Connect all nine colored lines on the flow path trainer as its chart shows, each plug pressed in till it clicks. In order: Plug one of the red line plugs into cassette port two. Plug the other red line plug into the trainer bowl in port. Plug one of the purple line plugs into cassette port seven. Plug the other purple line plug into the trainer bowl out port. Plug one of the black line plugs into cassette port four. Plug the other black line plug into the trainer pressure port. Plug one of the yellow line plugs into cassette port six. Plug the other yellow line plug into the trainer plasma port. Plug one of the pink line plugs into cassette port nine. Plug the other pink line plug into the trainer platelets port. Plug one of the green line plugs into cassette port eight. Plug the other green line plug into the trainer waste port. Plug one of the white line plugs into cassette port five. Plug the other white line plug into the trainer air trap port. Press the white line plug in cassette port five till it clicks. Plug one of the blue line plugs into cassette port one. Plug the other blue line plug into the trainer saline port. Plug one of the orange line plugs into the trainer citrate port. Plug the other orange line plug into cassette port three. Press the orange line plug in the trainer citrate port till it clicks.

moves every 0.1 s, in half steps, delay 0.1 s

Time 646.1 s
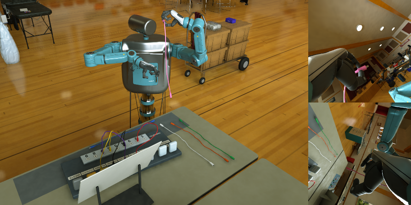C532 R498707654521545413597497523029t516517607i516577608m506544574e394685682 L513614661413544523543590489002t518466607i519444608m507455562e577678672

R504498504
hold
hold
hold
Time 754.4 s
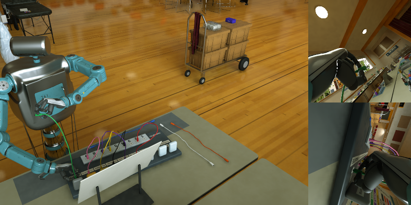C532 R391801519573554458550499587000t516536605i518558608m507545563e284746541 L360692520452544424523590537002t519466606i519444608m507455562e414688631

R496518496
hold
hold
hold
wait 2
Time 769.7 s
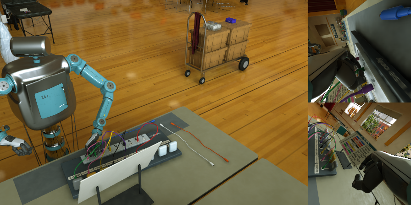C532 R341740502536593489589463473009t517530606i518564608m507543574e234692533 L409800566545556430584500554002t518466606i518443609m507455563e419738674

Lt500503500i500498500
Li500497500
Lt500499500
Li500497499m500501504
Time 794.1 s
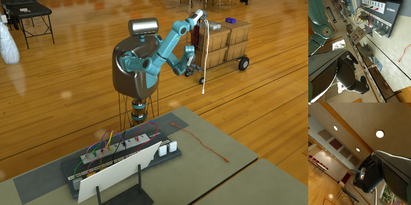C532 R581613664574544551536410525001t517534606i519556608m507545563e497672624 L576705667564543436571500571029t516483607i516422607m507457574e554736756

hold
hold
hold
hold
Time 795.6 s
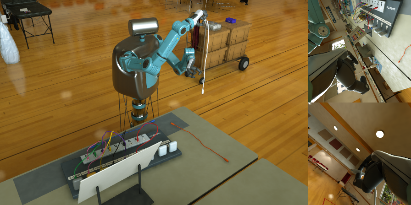C532 R581613664574544551536410525001t517534606i519556608m507545563e497672624 L577709661564543436571500571029t516483607i516422607m507457574e555736756

L500544444e518482501
L499534456500502500500e512484499
L500522472e508488497
L499510488e504494500
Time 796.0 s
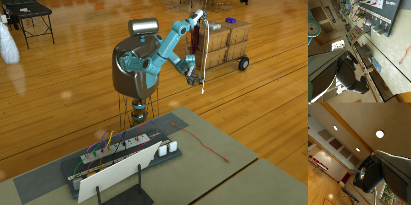C532 R581613664574544551536410525001t517534606i519556608m507545563e497672624 L577717651564543436571500571029t516483607i516422607m507457574e559732757

hold
hold
hold
hold
hold
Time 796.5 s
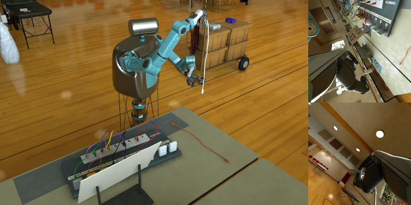C532 R581613664574544551536410525001t517534606i519556608m507545563e497672624 L577718650563543436571500570029t516483607i516422607m507457574e559731757

hold
L507508487e508490499
L516518477e514478499
L526522468e518470497
Rt503514493 L530520464e515466491
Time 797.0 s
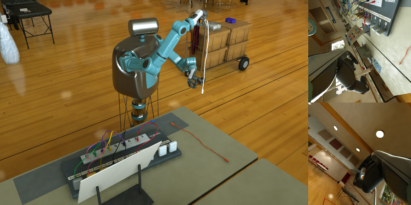C532 R581612664574544551536410525001t517534606i519556608m507545563e497672624 L578720647563543436571500570029t516483607i516422607m507457574e561729756

L532514464e515462487
L530506468t500496499i500503500e513460485
L524504474t500498499i500501500e509466487
L519504481t500496499i500503499m500500499e505474490
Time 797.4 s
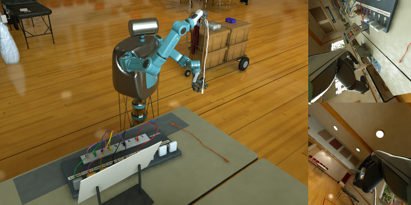C532 R581613664574544551536410525001t518534607i519556608m507545563e497672624 L586723639563543436571500570026t516481606i516424607m507457574e564721754

L511502489t500500501i500501500m500500501
Lt500499500i500502500m499500500
Lm500500501
hold
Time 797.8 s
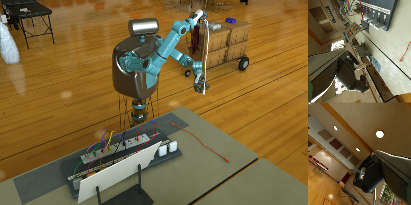C532 R581613664574544551536410525001t518534607i519556608m507545563e497672624 L588723637563543436571500570024t516480606i516426607m506457574e564718752

Li500502500
Lt501497500i501504500
Li501504500
Lt501496500i501504500
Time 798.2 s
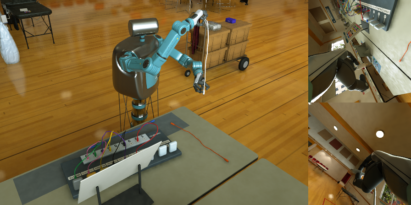C532 R581613664574544551536410525001t518534607i519556608m507545563e497672624 L588723637563543436571500570020t517478606i517429607m507457574e564718752

Lt500497500i500504500
Lt500497500i500504500
Li500504501
Lt500497500i500504501
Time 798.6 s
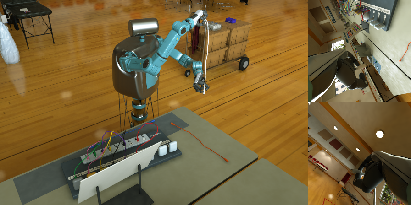C532 R581613664574544551536410525001t518534607i519556608m507545563e497672624 L588723637563543436571500570015t517474606i517433607m507457574e564718752

Li500505500
Lt501497500i501505500
Lt501497500i501505500
Lt500497500i500505500
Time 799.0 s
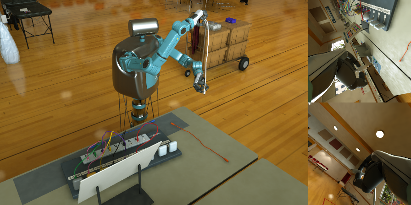C532 R581613664574544551536410525001t518534607i519556608m507545563e497672624 L588723637563543436571500570008t518471606i518440608m507457574e564718752

Lt500496500i500505500
Lt500496500i501505500
Lt500500499i500501499
Lt500498498i500503497m500500498
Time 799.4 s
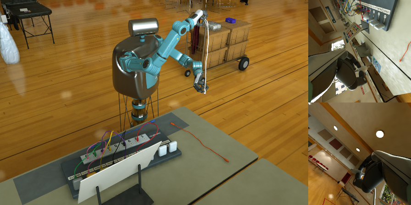C532 R581613664574544551536410525001t518534607i519556608m507545563e497672624 L588723637563543436571500570003t517468607i519443609m507457574e564718752

Lt501496497i501505496m500500497
Lm500500497
Lt500495498i501506497m500500497
Li501506498m500500497
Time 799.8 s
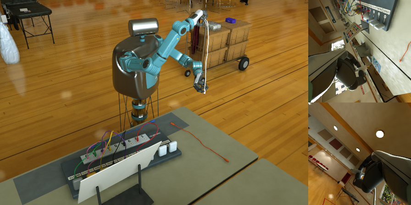C532 R581613664574544551536410525001t518534607i519556608m507545563e497672624 L588723637563543436571500570001t518466606i519444607m507457571e564718752

Lm500500497
Lm500500497
hold
Li501507496m500500497
hold
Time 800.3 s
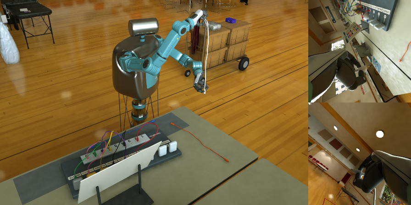C532 R581613664574544551536410525001t518534607i519556608m507545563e497672624 L588723637563543436571500570001t518466606i518443608m507457567e564718752

Lm500500497
hold
hold
Li501506497m500499499 B500498496
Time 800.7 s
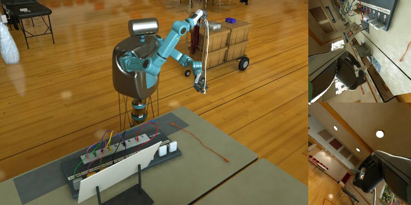C532 R581613664574544551536410525001t518534606i519556608m507545563e497672624 L588723637563543436571500570001t518466606i518444608m507457564e564718752

B500494485
B500489470
B500484455
B500479444
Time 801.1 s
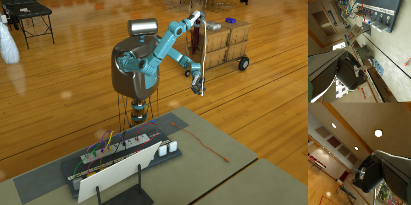C532 R577613658576544548537410524001t518534607i519556608m507545563e491672621 L582723631560543433574500567002t518466606i518443608m507456563e564718746

B500476436
B500474431
B499474429
B499474430
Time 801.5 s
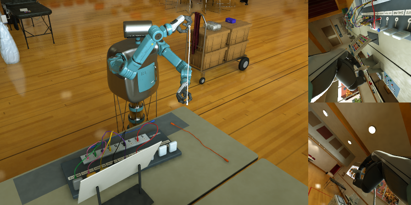C532 R550613626585544530541410515001t518534607i519556608m507545563e463672610 L550723598545543422587500549002t518466606i518443608m507456563e558718719

B500476436
B500480445
L502500502 B500484456
B500489469
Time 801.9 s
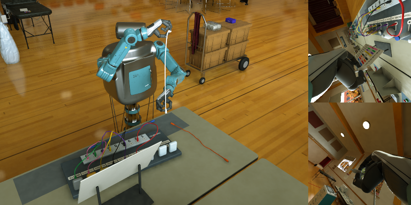C532 R522613604589544514543410507001t518534607i519556608m507545563e432672605 L517723577530543415595500533002t518466606i518443608m507456563e547718693

B500494484
B501497492
B503496486
B506491471
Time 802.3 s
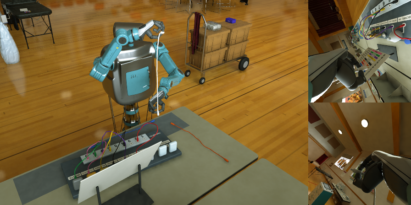C532 R514612600589544509544410505001t518534607i519556608m507545563e422672604 L507723573525543413596500528002t518466606i518443608m507456563e542718685

B508485455
B510481443
B511478435
B512477431
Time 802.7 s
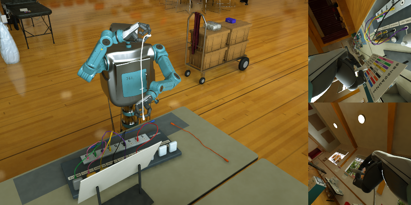C532 R496613587590544499544410500001t518534607i519556608m507545563e405672603 L486723562514543411599500516002t518466606i518443608m507456563e534718669

B512477429
B511477431
B510479436
B509482445
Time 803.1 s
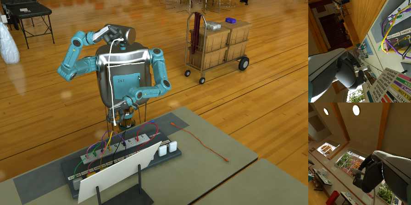C532 R462613571588544480543410490001t518534607i519556608m507545563e376672606 L446723548495543410600500495002t518466606i518443608m507456563e516718643

B508486456
B506490469
B503495484
hold
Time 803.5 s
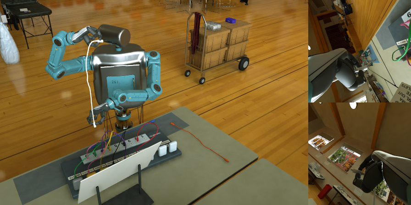C532 R437613565584544468541410484001t518534607i519556608m507545563e357672612 L419723544483543411598500481002t518466606i518443608m507456563e501718628

hold
hold
hold
hold
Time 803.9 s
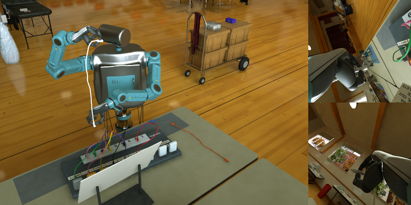C532 R436613565584544467541410484001t518534607i519556608m507545563e356672612 L418723545482543412598500480002t518466606i518443608m507456563e500718628

hold
hold
hold
hold
hold
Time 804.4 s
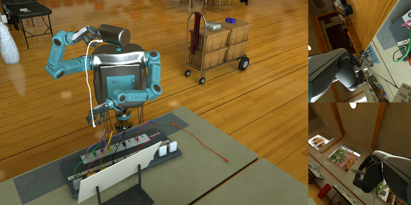C532 R436613565584544467541410484001t518534607i519556608m507545563e356672612 L418723545482543412598500480002t518466606i518443608m507456563e500718628

hold
hold
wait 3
R509502507500498500500 L509502507t500495497i502508495
R519506519 L521504517t501490495i503512492m500500501
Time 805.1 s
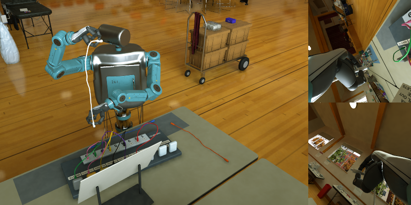C532 R436613565584544467541410484001t518534607i519556608m507545563e356672612 L418723545482543412598500480002t518466606i518443608m507456563e500718628

R541514535500496500500 L542508533502500500500t501488494i503514491
R557520548500496500500 L561512546t501487494i503515492m500499500
R572526561500496500500 L576516559504500500500
R581528571500494500500 L585518566
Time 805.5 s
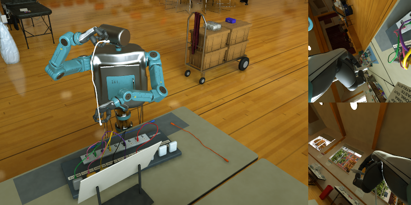C532 R445616573585544469541410485001t518534607i519556608m507545563e356673612 L428725553482544412598500480001t517466606i519445608m507455563e509723631

R585524574500494500500e510490499 L589518570504500500500
R585520574500494500500e518482499 L591520572504498500500
R585518574500494500500e530480496 L591520572506498498500
R585520574500492500500e542482493 L591520570
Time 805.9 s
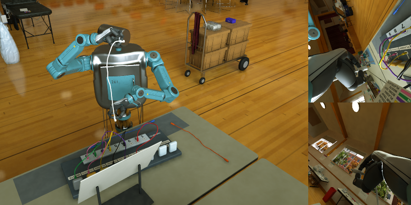C532 R461620587586544472541410487001t518534607i519556608m507545563e358672611 L444729566483546413598500481001t517466606i519445608m507455563e529730640

R587518572500492500500e553486490 L591518568504500500500
R587518570500494500500e567494487 L593518568504500500500
R589518568500494500500e577496489 L597518564504500500500
R590520562500492500500 L598520559506500500500
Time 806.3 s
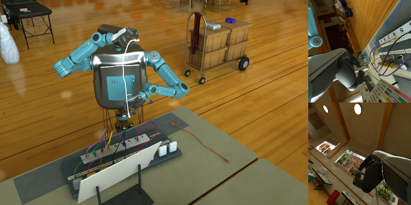C532 R481625604587544477542410489001t518534607i519556608m507545563e369669609 L465733583484548414598500481001t517466606i519445608m507455563e548731656

R594520558500492500500 L600520555
R594520556500494500500 L600520553504500498500
R588524556500494500500 L594524552504500500500
R578534553500494500500 L584532550504500500500
